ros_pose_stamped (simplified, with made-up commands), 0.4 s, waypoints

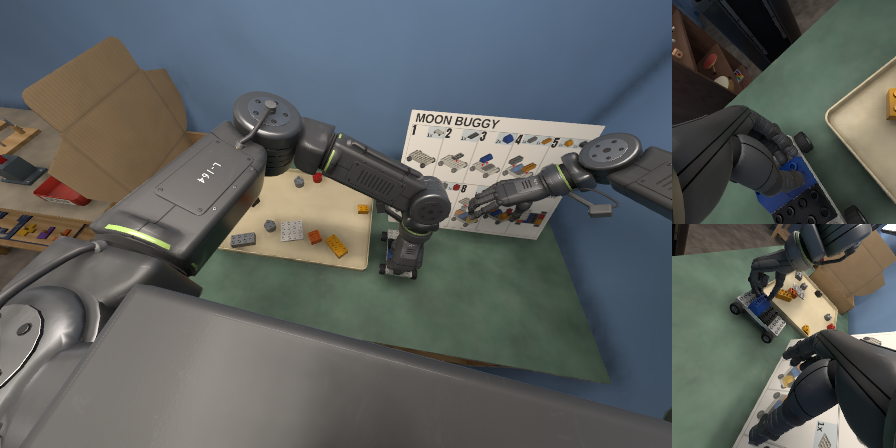R 489 -283 129, 0 0 -100, -11 99 0, 80, tips 13 -7 104, 18 85 106, 3 85 106, -11 86 102, -23 83 88. L 363 -73 56, 33 7 -94, 94 8 33, 15, tips 13 -21 105, 20 -48 106, 5 -49 105, -8 -35 50, -18 -34 45. Camera 120 13 578, 50 12 -86, 23 -97 0
right_pose: {position: {x: 0.4891, y: -0.2827, z: 0.1292}, orientation: {x: -0.057, y: 0.998, z: -0.002, w: 0.000}}
right_gripper: {position: 0.0798}
right_thumb: {thumb_x: 0.0131, thumb_y: -0.0071, thumb_z: 0.1043}
right_index: {index_x: 0.0177, index_y: 0.0853, index_z: 0.1055}
right_middle: {middle_x: 0.0032, middle_y: 0.0853, middle_z: 0.1057}
right_ring: {ring_x: -0.0107, ring_y: 0.0858, ring_z: 0.1022}
right_little: {little_x: -0.0228, little_y: 0.0831, little_z: 0.0883}
left_pose: {position: {x: 0.3629, y: -0.0734, z: 0.0555}, orientation: {x: 0.665, y: 0.727, z: 0.138, w: 0.099}}
left_gripper: {position: 0.0148}
left_thumb: {thumb_x: 0.0126, thumb_y: -0.0215, thumb_z: 0.1053}
left_index: {index_x: 0.0202, index_y: -0.0485, index_z: 0.1057}
left_middle: {middle_x: 0.0050, middle_y: -0.0492, middle_z: 0.1050}
left_ring: {ring_x: -0.0081, ring_y: -0.0353, ring_z: 0.0496}
left_little: {little_x: -0.0178, little_y: -0.0344, little_z: 0.0448}

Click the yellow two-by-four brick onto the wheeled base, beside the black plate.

right_pose: {position: {x: 0.4894, y: -0.2827, z: 0.1290}, orientation: {x: -0.057, y: 0.998, z: -0.002, w: 0.000}}
right_gripper: {position: 0.0800}
right_thumb: {thumb_x: 0.0131, thumb_y: -0.0073, thumb_z: 0.1046}
right_index: {index_x: 0.0177, index_y: 0.0860, index_z: 0.1055}
right_middle: {middle_x: 0.0032, middle_y: 0.0855, middle_z: 0.1057}
right_ring: {ring_x: -0.0107, ring_y: 0.0860, ring_z: 0.1022}
right_little: {little_x: -0.0231, little_y: 0.0847, little_z: 0.0872}
left_pose: {position: {x: 0.3629, y: -0.0730, z: 0.0584}, orientation: {x: 0.665, y: 0.727, z: 0.138, w: 0.099}}
left_gripper: {position: 0.0215}
left_thumb: {thumb_x: 0.0126, thumb_y: -0.0215, thumb_z: 0.1042}
left_index: {index_x: 0.0202, index_y: -0.0553, index_z: 0.1047}
left_middle: {middle_x: 0.0050, middle_y: -0.0548, middle_z: 0.1050}
left_ring: {ring_x: -0.0081, ring_y: -0.0342, ring_z: 0.0527}
left_little: {little_x: -0.0178, little_y: -0.0344, little_z: 0.0468}
